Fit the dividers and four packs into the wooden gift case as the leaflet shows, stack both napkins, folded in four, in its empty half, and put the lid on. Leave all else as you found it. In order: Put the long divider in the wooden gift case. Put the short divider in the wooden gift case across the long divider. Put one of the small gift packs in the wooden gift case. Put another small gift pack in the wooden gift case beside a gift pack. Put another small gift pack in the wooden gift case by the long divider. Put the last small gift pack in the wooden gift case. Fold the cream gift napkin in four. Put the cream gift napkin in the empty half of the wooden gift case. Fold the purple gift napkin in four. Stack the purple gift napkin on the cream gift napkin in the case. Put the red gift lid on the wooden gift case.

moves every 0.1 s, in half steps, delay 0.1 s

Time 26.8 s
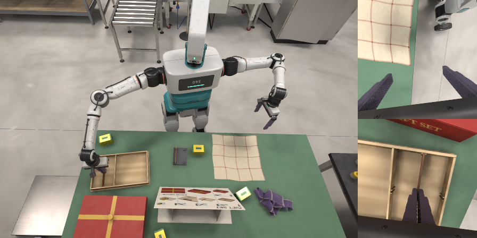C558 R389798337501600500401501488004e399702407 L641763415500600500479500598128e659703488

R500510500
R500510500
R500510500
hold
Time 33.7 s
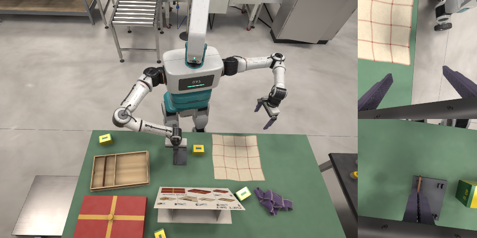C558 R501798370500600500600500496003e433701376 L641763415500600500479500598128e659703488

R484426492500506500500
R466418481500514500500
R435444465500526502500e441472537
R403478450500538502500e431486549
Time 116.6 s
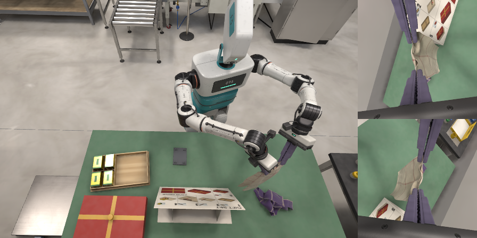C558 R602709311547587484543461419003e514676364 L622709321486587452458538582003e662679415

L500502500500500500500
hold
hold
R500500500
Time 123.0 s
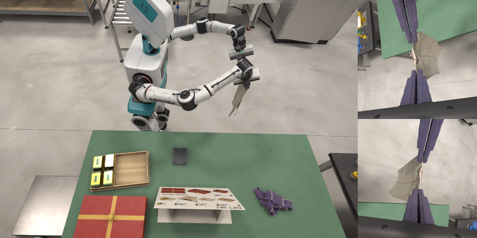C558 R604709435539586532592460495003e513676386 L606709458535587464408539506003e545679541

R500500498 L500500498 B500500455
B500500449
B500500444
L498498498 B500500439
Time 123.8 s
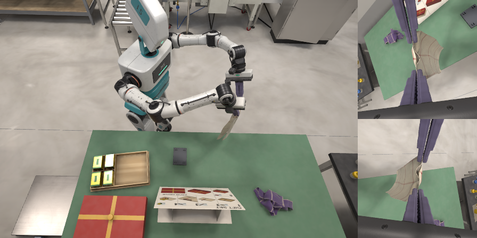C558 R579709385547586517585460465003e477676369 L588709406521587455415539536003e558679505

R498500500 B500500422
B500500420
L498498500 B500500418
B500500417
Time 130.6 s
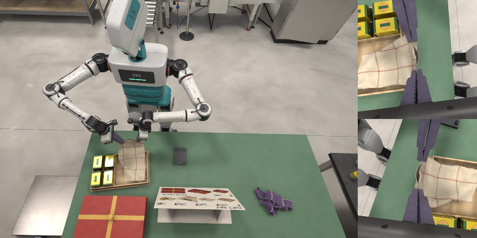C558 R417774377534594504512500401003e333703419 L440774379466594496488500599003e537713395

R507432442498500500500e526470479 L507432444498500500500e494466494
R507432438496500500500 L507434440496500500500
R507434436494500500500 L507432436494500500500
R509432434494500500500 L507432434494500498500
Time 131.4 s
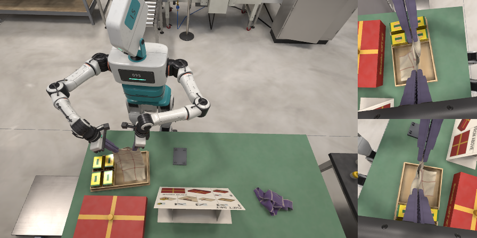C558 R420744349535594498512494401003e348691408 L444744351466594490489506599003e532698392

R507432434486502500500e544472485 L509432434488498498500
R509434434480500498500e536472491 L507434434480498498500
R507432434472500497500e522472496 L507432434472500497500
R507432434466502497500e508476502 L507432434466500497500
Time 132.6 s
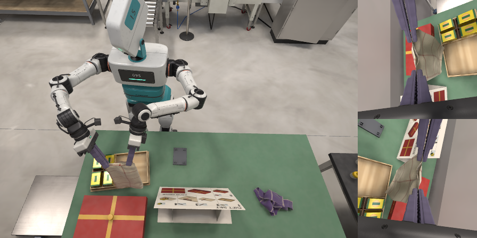C558 R424710317540581457510450414003e359678406 L447710319472582450490550586003e525681392

hold
hold
hold
hold
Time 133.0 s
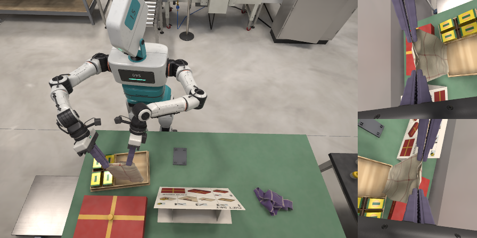C558 R424710317540581457510450414003e359678406 L447710320472581449490550586003e526681392

hold
hold
hold
hold
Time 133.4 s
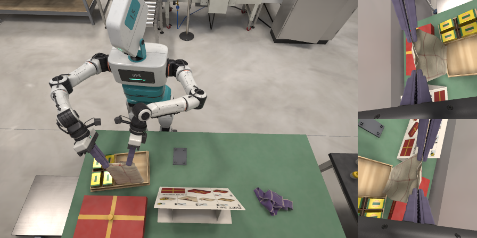C558 R424710317540581457510450414003e359678406 L447710320472581449490550586003e526681392

hold
hold
hold
hold
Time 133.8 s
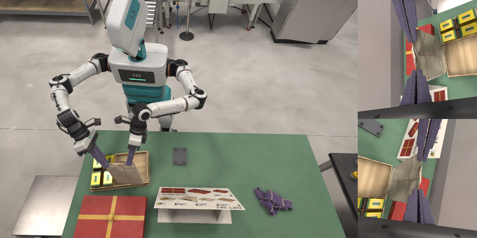C558 R424710317540581457510450414003e359678406 L448710320472581449490550586003e526681392

hold
hold
hold
hold
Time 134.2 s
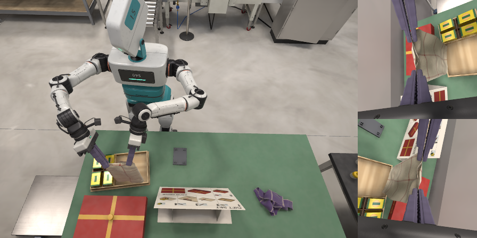C558 R424710317540581457510450414003e359678406 L448710320472581449490550586003e526681392

hold
hold
hold
hold
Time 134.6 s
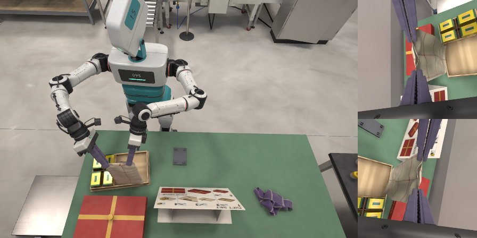C558 R424710317540581457510450414003e359678406 L447710320472581449490550586003e526681392

hold
hold
hold
hold
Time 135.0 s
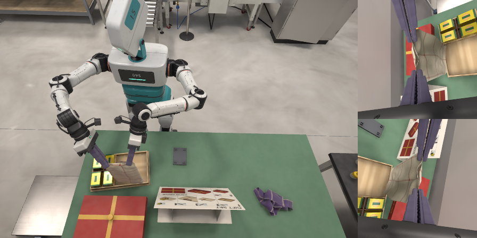C558 R424710317540581457510450414003e359678406 L447710320472581449490550586003e526681392

hold
hold
hold
hold
hold
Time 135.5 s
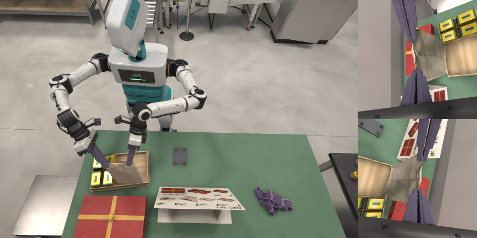C558 R424710317540581457510450414003e359678406 L447710320472581449490550586003e526681392

hold
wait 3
R502506482 L502508480
R505514462 L505514460
R509522448 L507522450
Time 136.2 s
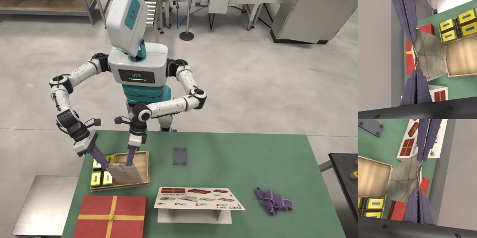C558 R424710315540581457510450414003e361678406 L448710318472581449490550586003e525682392

R507528448 L507526450
R505536466 L503536466
R500544482 L500544484
R500548492 L500548494
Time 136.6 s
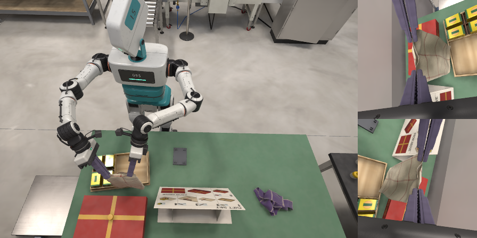C558 R426717306540582458510451414003e372682402 L449717308472582450490550586003e521685390

R500550500 L500550500500500500500
R498550516504500500500 L500550514506500502500
R495548532512500500500e476512502 L497548530510500502500
R493540552520500502500e478500506 L493540552518500502500
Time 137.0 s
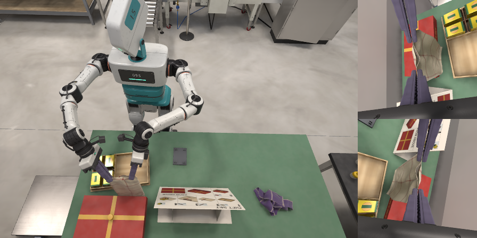C558 R425728306539582458510451413003e368688401 L449728309471582451490548587003e523690390

R493532568526500505500 L493532568526500503500
R490528574528500505500 L492528574528500503500
R490530576528498503500 L490530576526500503500
R490536576526498503500 L490536576526500503500
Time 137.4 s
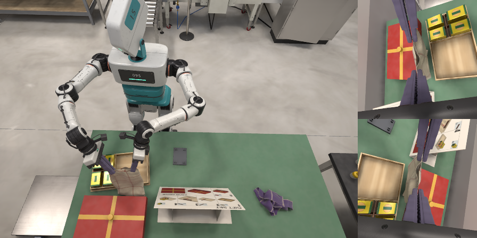C558 R424736320537589473511467406003e363688403 L447736322470589465489533594003e526693390

R490540574524500502500 L490540574524500502500
R492544574520500502500e466510511 L490546574520500502500
R492548574518500502500 L491548572518502502500
R491552572518500502500 L493550572518502502500
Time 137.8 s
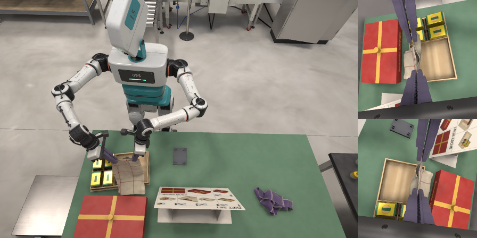C558 R422744336536593488511483402003e355691405 L445744339468593480488517598003e529697391

R491554570518498500500 L493552572518500502500
R491554570516498500500 L493554570516500502500
R491554568512500502500e468518517 L491556568512500500500e514522506
R493556564508500502500e468514519 L491558564508500500500
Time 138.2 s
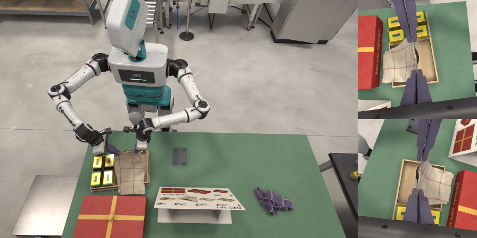C558 R420756352535594500512495401003e347696409 L443756355466594492488504599003e533704392

R493558562506500500500 L493558562
R493560560 L493560560
R493560560 L493560558
R493558558 L495558558502500500500
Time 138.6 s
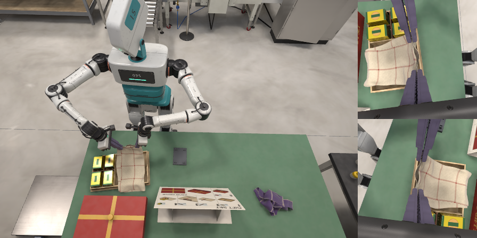C558 R418769366534594503512499401003e339701413 L442769369466594495488501599003e536709394

R493554556 L495554558
R493548556 L493548556
R493542554 L493542554
R495534546e486508516 L493532548
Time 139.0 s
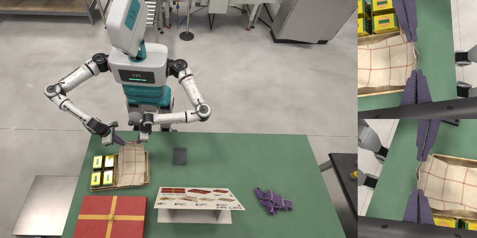C558 R417781379534594503512499401003e333706419 L440781381466594496488500599003e537716395

R495524536e490504512 L495522536
R498512520e492500508 L498512518
L500504506
hold
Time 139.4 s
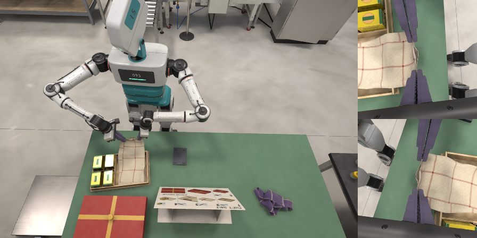C558 R416787387534594504512500401003e330707422 L439787389466594496488500599003e537719396

hold
R502482486 L502482486
R503466468 L503466468
R505456450 L505458448
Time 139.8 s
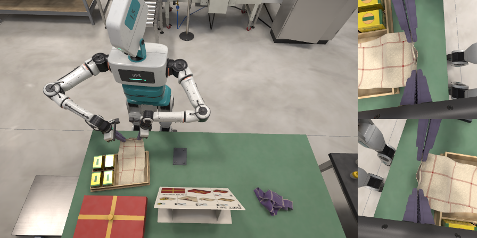C558 R416785385534594504512500401003e330707422 L439785388466594496488500599003e537718396

R507456434 L507456434
R510462424 L510460424
R510470418 L510470420
R510484416498500500500e547492465 L508486416498500500500
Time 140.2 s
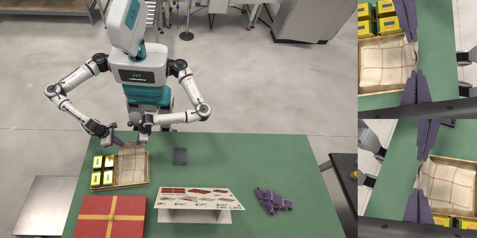C558 R417776372534594504512500401003e336704416 L441776375466594496488500599003e537713395

R510502416494500500500 L510502414494500500500
R510524418490500500500 L510522418492500500500
R508540422488502500500 L508540424488500500500
R507548428486502500500 L507548428486500498500
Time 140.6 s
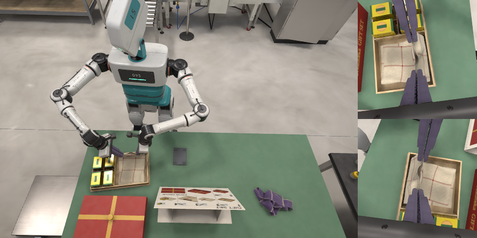C558 R420776353535594502512497401003e347705408 L443776356466594494488503599003e533713393

R507550434486500500500 L507550436488500498500
R505552444488500498500 L507550446488500500500
R505550454488500498500e526524493 L505548454488500500500
R505550462488502500500 L505546462488498498500
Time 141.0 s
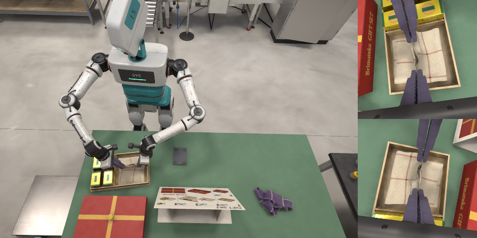C558 R421786339536593494512489401003e356712405 L444787342467593486489511599003e529717393

R503548466488502500500 L503546468488498498500
R501542470490500500500 L503542472490500500500
R500534476492500500500 L502534476492500500500
R502520486 L502518486
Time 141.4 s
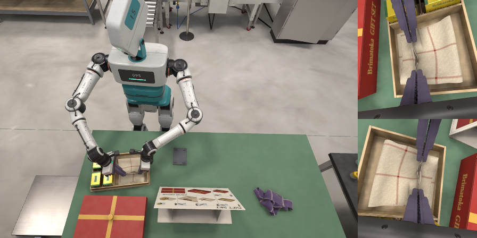C558 R422797331536592487512481402003e361717404 L445797334468592479489519598003e526722393

hold
hold
R500502502
R500502502500500500510 L500500500500500500509
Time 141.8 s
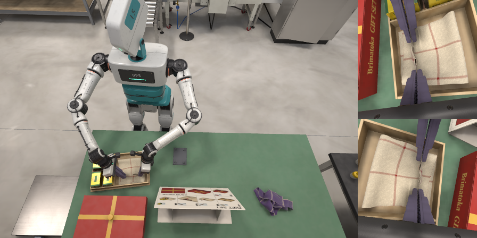C558 R422799329536592485512479403003e363718404 L445799333468592477489521597003e525723393

R500504500500500500509 L500500498
R500504498500500500519 L500502496500500500519
R502504496 L500502496
R502502494 L500502494
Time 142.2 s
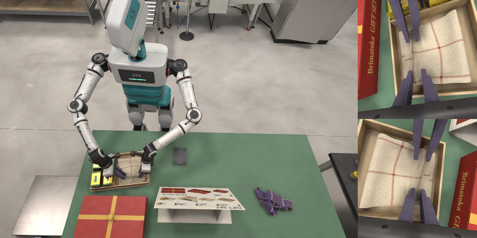C558 R422799329536592484512479403012e363719404 L445799332468592477489521597021e525723393

R502502486 L502504484
R502500478 L502500476
R502486478496500498500 L502486478496500500500
R502470482492500498500 L502470482490500500500
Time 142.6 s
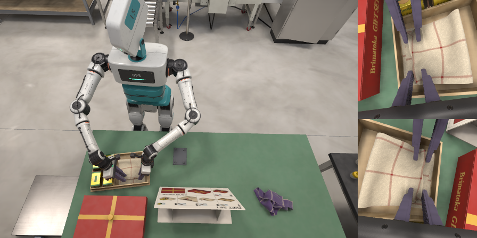C558 R423799326536592485512479403022e367719403 L446799329468592477489521597022e523723393

R500454490488500500500 L500454492488500498500e516470496
R500446502488500500500 L500446502488500498500
R498436516498500500500e462458505 L498436516500500500500
R495428528512500500500e480452500 L497428528512500502500
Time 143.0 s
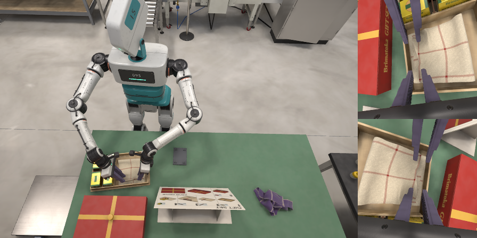C558 R423790324537590478511472405022e361715403 L446790327469590469489529595022e526718392

R495422534520500502500 L497422534520500502500
R495424536522500502500 L495426536522500502500
R497438530518500500500 L495438530518500502500
R500456522514498500500 L498458522514500500500
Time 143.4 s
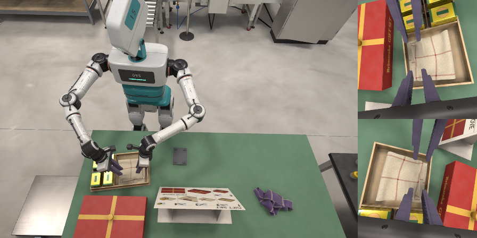C558 R422774331536593488511483402022e358705403 L445774334467592480488517598022e528710391

R500478512 L498478510
R500494504504500500500
hold
hold
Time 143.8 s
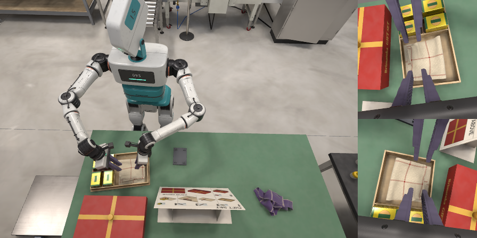C558 R421768334535593494512489401022e359703403 L445768337467593486488511599022e528708391

R502500500
hold
hold
R502500498
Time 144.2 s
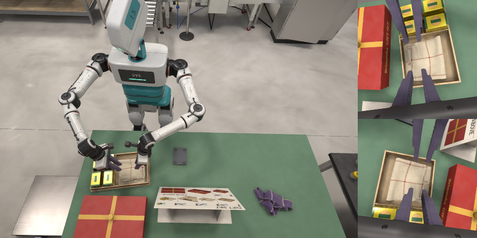C558 R422768334536593495512490401022e359703403 L445768337467593486488511599022e528708391

hold
hold
hold
R484500516500502502500 L514494502502494500503
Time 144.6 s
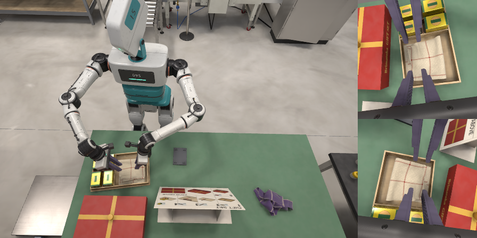C558 R422768334536593495512490401022e360703403 L445768337467593486488511599022e528708391

R463498533500502506500 L532490507502484498508
R441496551500504508500e427482531 L558492511504470494500
R425496566502506508500e415478546 L580498516506456492514
R412496578504506510500e413482554 L598500520506448492500
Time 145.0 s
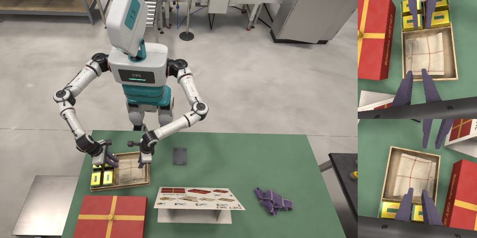C558 R414768341532595493510490401022e350701407 L452767338471594484476509597030e533706392

R408496582506506510500e417486562 L606502522508446492506
R408496582504506510500e421486570 L606500522510444492500
R406496584504506510500 L606500524510442492505
R406494584506506512500 L606498524512444494500
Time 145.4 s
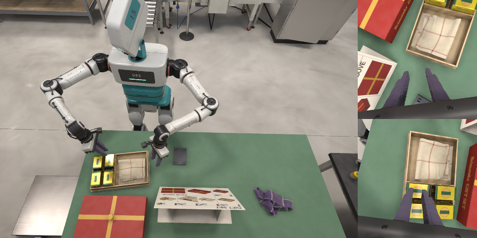C558 R395767358524597493506491401022e331697421 L474767343484597480439507579042e547704399

R408494584506508512500 L605498526512444496500e551486539
R408496582506508512500 L605500526512444496500
R406496584506506510500 L605500526512444496500
R406498584506506510500 L603500526514442498500
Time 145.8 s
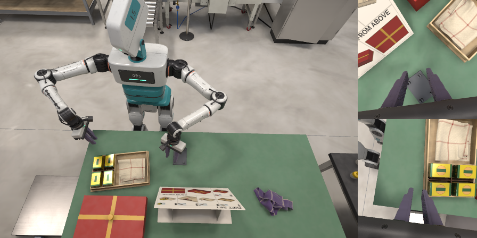C558 R375765376516599494500494400022e317696439 L498766348496599483412504546046e559702408

R406496584506506512500 L601500528514442500500
R406494584506506512500 L601500528512444500500
R406494582506506512500 L601500526512446500500
R410496578506506510500 L592500524510450502500
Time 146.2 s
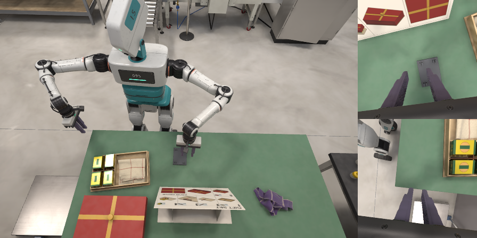C558 R354765395508600496496496400022e309699462 L521766354501600492400501504046e568702418

R420496572506506510500 L578500522508456502500
R439498555506506508500 L558498515506468502500
R459498535 L538498509506478500500
R480500518504500504500 L518500504
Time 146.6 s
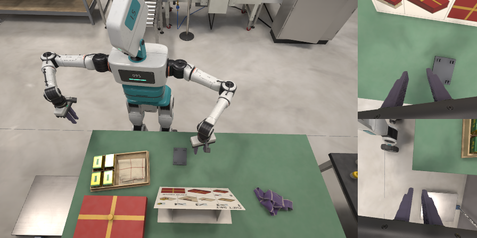C558 R338764410502600498491499400022e308701480 L538766359500600499404499471046e573702426

R494500506 L506500500500498500500
hold
hold
L498502500
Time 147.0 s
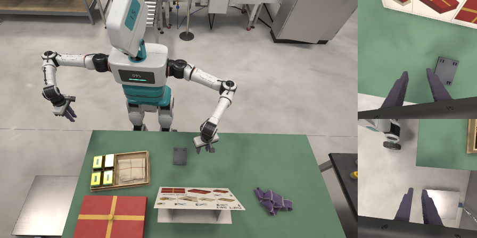C558 R335764412500600500492500400022e308702482 L541766360500600500406500467046e574702427

hold
R498500500
hold
R498500500
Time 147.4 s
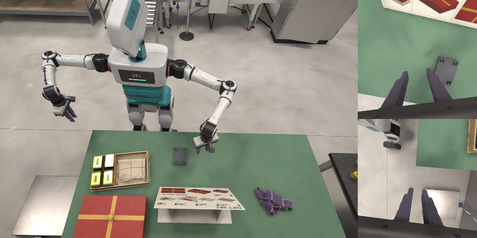C558 R335764412500600500492500400022e308702482 L540766360500600500406500467046e574702427

hold
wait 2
B500500499
B500500494
B500500487
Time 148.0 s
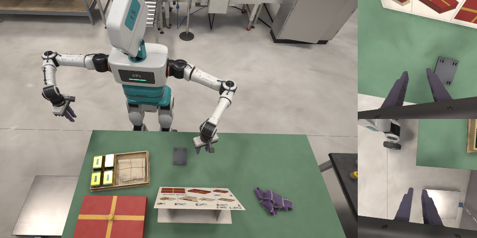C558 R335764413500600500491500400022e308702482 L540766359500600500406500467046e574702427

B500500480
B500500473
L498500498 B500500467
B500500461
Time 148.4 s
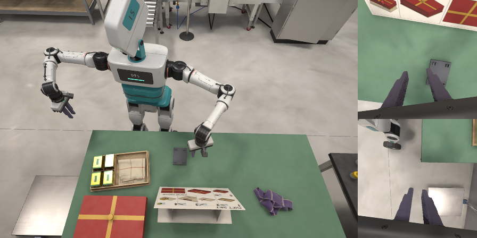C558 R330764421500600500484500401022e309702491 L531766353500600500403500474046e570702420

R498500502500502500500 B500500455
B500500449
B500500444
B500500439
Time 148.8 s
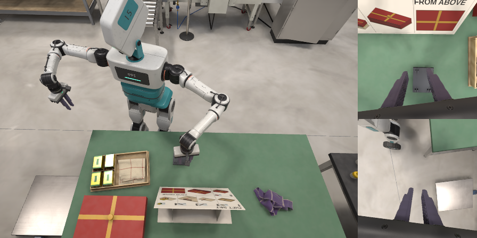C558 R322764439500600500469500405022e311702510 L511766342500600500401500488046e560702403

B500500435
L498498500 B500500431
B500500427
B500500424
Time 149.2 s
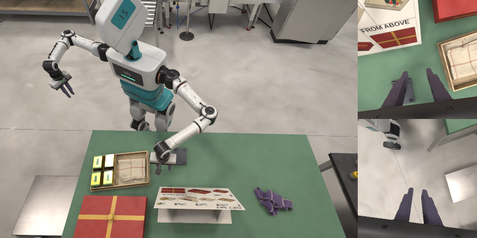C558 R316764465500600500450500413022e319702536 L481766332500600500400500509046e542702382

B500500422
R500500502 B500500420
B500500418
B500500418
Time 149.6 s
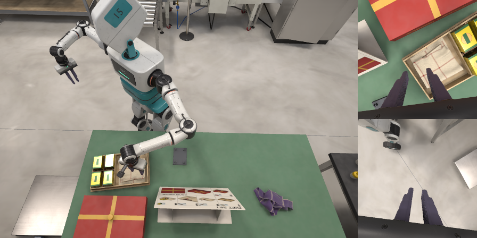C558 R315764498500600500431500428022e336702566 L443766328500600500406500533046e515702362

B500500418
B500500418
B500500419
B500500420
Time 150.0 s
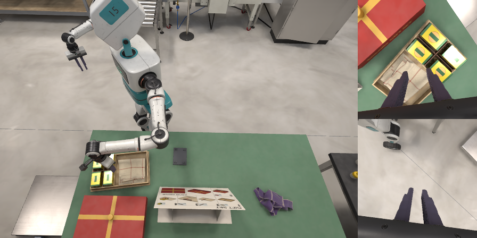C558 R323764531500600500415500448022e361702591 L404766334500600500417500556046e482702349

B500500422
B500500425
B500500428
B500500432
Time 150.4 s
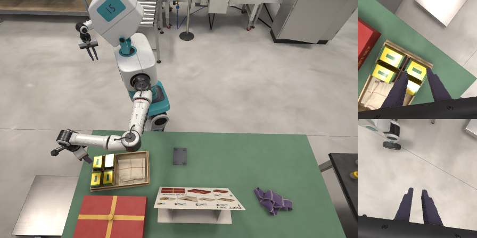C558 R338764559500600500405500469022e389702609 L370766349500600500432500574046e449702344

B500500436
R500500498 B500500440
B500500445
B500500451
